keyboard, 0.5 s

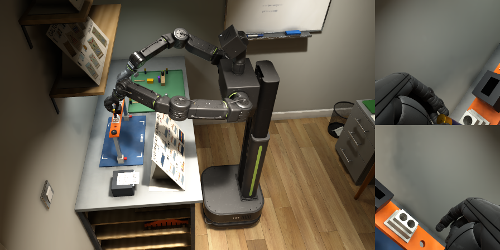R -382 1069 1432, -1 100 -1, -100 -1 -5, 33, tips 12 8 104, 12 71 106, 6 36 62, -8 34 56, -18 33 50. L -410 1068 1237, 0 100 0, 98 0 -22, 6, tips 13 -28 104, 19 -48 106, 5 -46 105, -9 -36 47, -19 -35 42. Base. Camera 1386, -1 69 72, 100 2 0

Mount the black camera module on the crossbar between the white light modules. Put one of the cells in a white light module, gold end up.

L> d1 f3 s2 j2 x6 thumb -1 4 1 index 1 -3 1 middle 1 -2 0
